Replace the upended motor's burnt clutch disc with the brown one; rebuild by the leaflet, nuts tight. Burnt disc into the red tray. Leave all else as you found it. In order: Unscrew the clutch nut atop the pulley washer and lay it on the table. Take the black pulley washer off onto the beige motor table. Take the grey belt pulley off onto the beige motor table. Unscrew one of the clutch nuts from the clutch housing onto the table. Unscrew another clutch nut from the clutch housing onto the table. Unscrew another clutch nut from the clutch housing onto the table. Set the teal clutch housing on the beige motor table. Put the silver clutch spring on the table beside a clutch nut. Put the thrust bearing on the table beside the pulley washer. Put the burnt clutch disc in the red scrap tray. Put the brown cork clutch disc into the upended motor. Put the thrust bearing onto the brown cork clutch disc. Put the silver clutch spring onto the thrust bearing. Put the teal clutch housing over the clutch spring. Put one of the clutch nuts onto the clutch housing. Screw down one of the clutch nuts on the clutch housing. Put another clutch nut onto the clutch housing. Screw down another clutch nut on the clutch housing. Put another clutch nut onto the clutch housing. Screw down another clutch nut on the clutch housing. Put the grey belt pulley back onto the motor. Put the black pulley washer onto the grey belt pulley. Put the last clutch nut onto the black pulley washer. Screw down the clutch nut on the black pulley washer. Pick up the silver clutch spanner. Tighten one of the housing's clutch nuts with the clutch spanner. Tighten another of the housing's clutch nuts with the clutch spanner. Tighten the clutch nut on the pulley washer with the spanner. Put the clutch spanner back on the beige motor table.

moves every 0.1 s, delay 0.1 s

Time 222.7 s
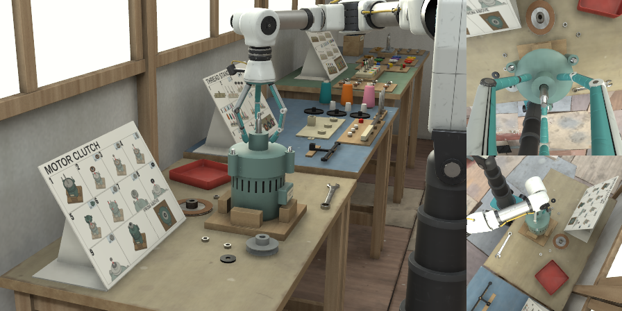C517 R516619666500600500585500553062t500463699i532519699m467519699e586546721

Rt500504500i496498500m504498500
Rt500504500i497497500m504498500
Rt500504500i497497500m504498500
Rt500504500i497498500m504498500
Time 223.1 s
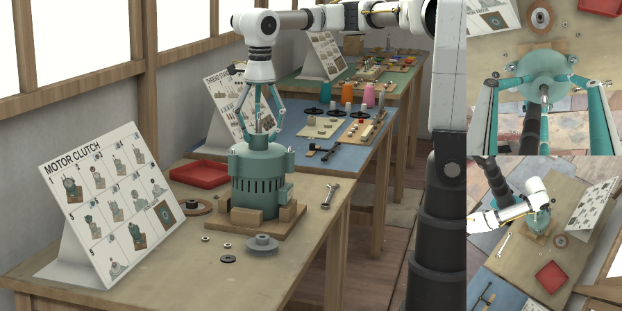C517 R516619666500600500585500553051t500468699i527516699m472516699e586546721

Rt500499500i496498500m504498500
Rt500500501i500500501m500499500
Rt500511498i488493497m512492497
Rt500522494i474485491m525485491
Rt500529490i465480485m535480486
R500498499t500527491i466481486
R501491499
R501481499m533479486e502490502
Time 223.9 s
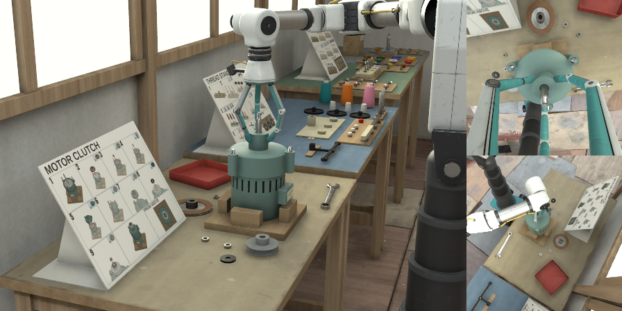C517 R516619666500600500585500553044t500472699i525514699m476515699e586546721

R501467499t500525492i466480486
R501455499
R501442498
R500434498
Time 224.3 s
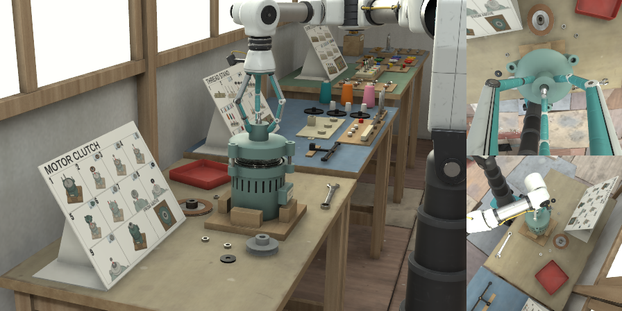C517 R516611666500600500585500553044t500472698i525514699m476515699e585542721

R500431498
R501434499
R503444503
R506457510
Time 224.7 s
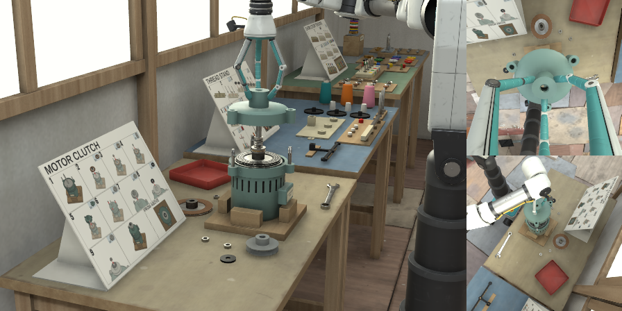C517 R516588666500600500585500553044t500472698i524515699m475515699e583534721

R511474524
R516489538e534495515
R520499550m535480486
R522505556
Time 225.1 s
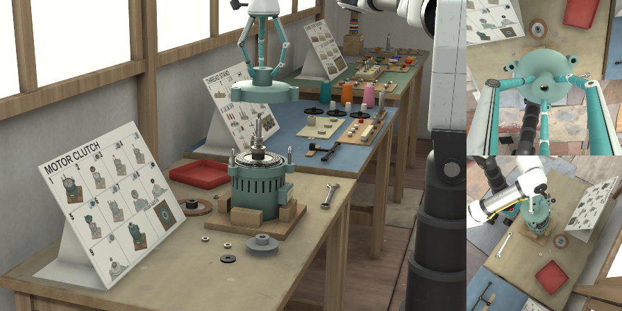C517 R519578673500600500585500553044t500472698i524515699m475515699e589530723

R523513557
R521521554
R519531548
R518539543
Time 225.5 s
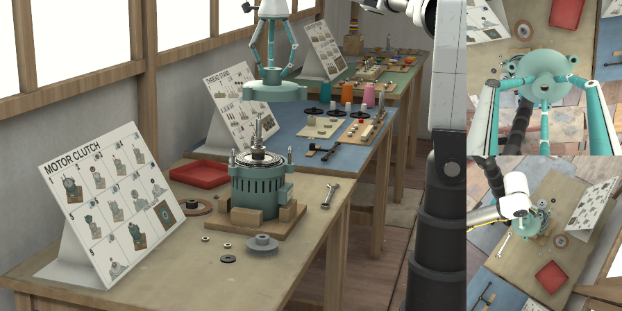C517 R527583694500600499585500553044t500472698i525515699m476515699e606532728

R516545539
R516547537
R514550533
R512553529
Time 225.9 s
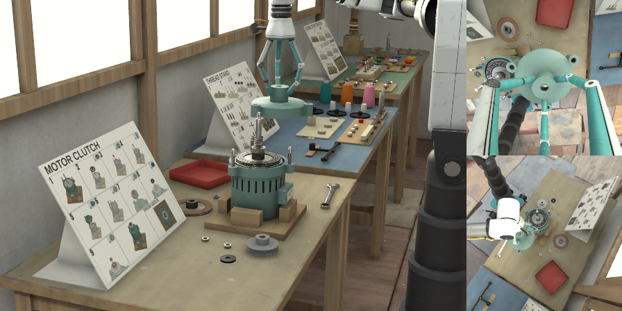C517 R532597707500600499585500553044t500472698i525515699m476515699e618536730

R509557519
R505559511
R503560504e499511499
R502559501e496511499
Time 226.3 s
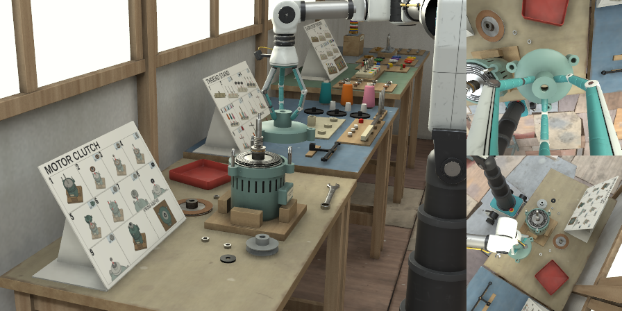C517 R536620718501600499585500553044t500472698i525515699m476515699e624541730

R502551500e496510499
R502542498
R501530498i465481486
R501523498
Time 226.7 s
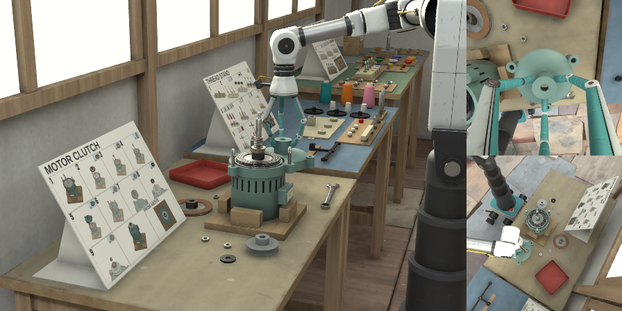C517 R536640718501600499585500553044t500472698i525515699m476515699e622544729

R501519499
R501518498
R501517498
R500517498
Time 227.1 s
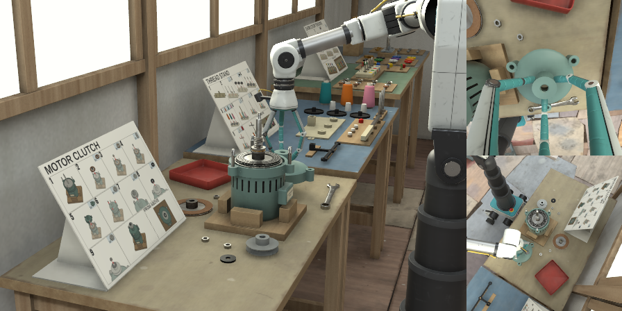C517 R536649718501600500585500553044t500472698i524515699m475515699e620547729

R501518499
R500518499
R501517498t500524493i466480486m536481485
R501515498
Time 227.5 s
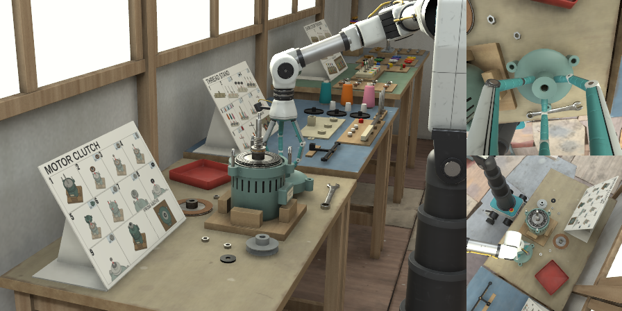C517 R536657718501600499585500553044t500472698i524515699m475515699e618550729

R501508499
R501502499
hold
hold
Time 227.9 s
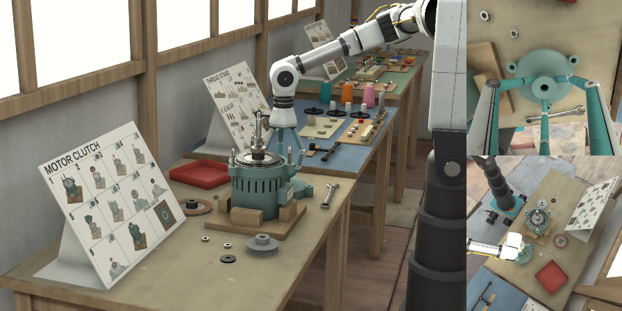C517 R536662718500600500585500553044t500472698i525515699m476515699e617552728

R501499498t500512497i482490494m518490494
Rt500501500i500500501m500500501
Rt500499500i501500500m499500500
Rt500499500i501501500m499501500
Rt500498499i501500499m499501499
Rt500498500i501501500m498501500
Rt500491500i507504500m492504500
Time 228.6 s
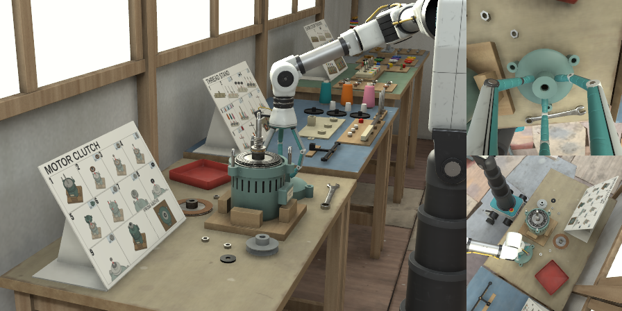C517 R536662718500600500585500553050t500469698i528517699m474517699e617552728

Rt500490501i509505500m490504500
Rt500492501m492503500
Rt500496501
Ri501500500
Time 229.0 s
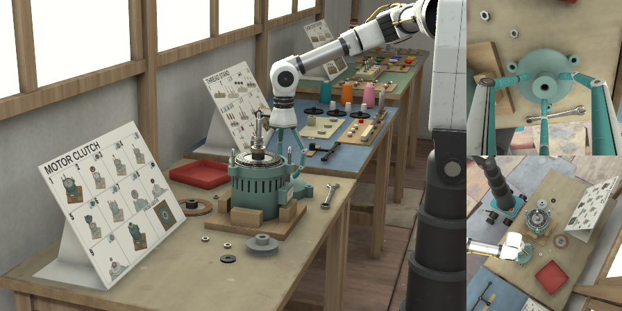C517 R536662718500600500585500553071t500458699i536521699m464521699e617552728

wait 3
R501490499t500506500i495497500m504497500
R500478499t500511500i491494500m509495500
R500462498t500512500i490494500m510494500
R499451495t500512500i490494500m510494500
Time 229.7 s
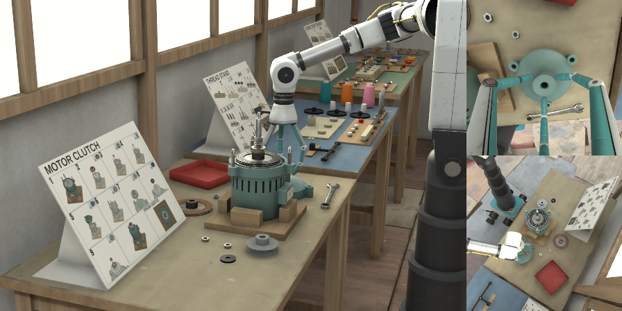C517 R536658718500600500585500553056t500466700i530517699m470517699e618551728

R496443487t500506500i496498500m504498500
R493441478t500504500i496498500m504498500
R490440471t500504499i496498499m504498499e493485501
R489441468t500511497i487492497m513492497
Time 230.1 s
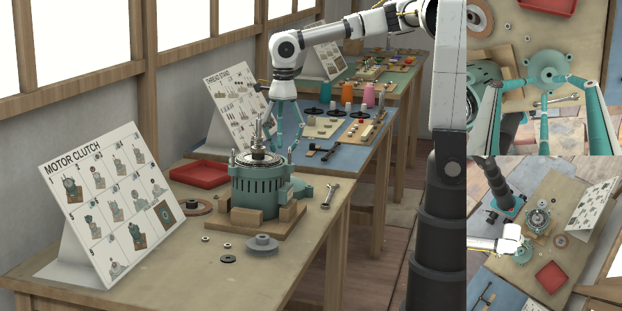C517 R534638714500600500585500553040t500475700i523513699m477513699e620546729

R488442464t500501500i499500500m500500501
R488444462t500496501m498501501
R486445460
R486446459i502501501
